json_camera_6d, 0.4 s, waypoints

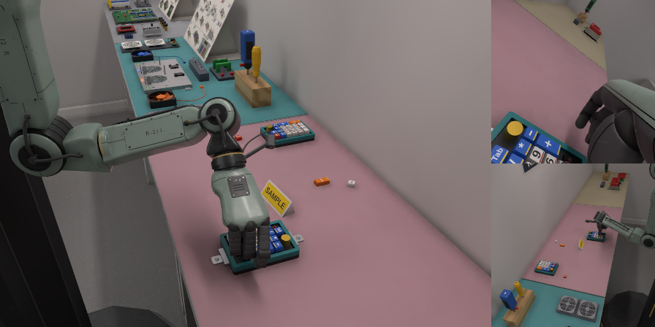R 12 170 775, 3 89 46, 27 43 -86, 34, tips 21 20 134, 21 93 135, 8 52 89, -13 48 79. Base. Camera 603, 0 -84 -54
{"arm": {"position": [0.012, 0.170, 0.775], "rotation": [0.961, -0.153, 0.229, 0.274, 0.433, -0.859], "gripper": 0.034, "thumb": [0.021, 0.020, 0.134], "index": [0.021, 0.093, 0.135], "middle": [0.008, 0.052, 0.089], "ring": [-0.013, 0.048, 0.079]}, "base": [0.000, 0.000, 0.000]}

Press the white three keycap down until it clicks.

{"arm": {"position": [0.012, 0.185, 0.785], "rotation": [0.961, -0.154, 0.228, 0.274, 0.431, -0.860], "gripper": 0.034, "thumb": [0.020, 0.020, 0.134], "index": [0.021, 0.092, 0.134], "middle": [0.008, 0.053, 0.088], "ring": [-0.013, 0.049, 0.079]}, "base": [0.000, 0.000, 0.000]}
